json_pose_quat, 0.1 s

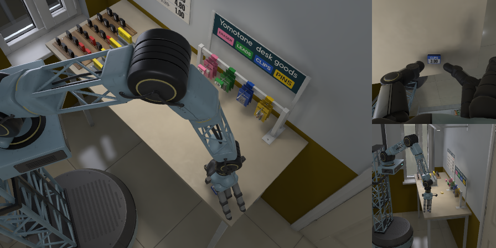R 619 -297 895, 0 0 -100, 14 -99 0, 46, tips 0 -36 176, 30 125 157, 0 33 178, -30 123 159. Base. Camera 303 -620 2087, 23 45 -86, 92 -39 4
{"arm": {"position": [0.619, -0.297, 0.895], "rotation": [0.001, 0.998, 0.070, 0.000], "gripper": 0.046, "thumb": [0.000, -0.036, 0.176], "index": [0.030, 0.125, 0.157], "middle": [0.000, 0.033, 0.178], "ring": [-0.030, 0.123, 0.159]}, "base": [0.000, 0.000, 0.000]}

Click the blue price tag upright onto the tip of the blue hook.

{"arm": {"position": [0.622, -0.297, 0.886], "rotation": [0.001, 0.997, 0.079, 0.000], "gripper": 0.047, "middle": [0.000, 0.034, 0.178], "ring": [-0.030, 0.125, 0.157]}}
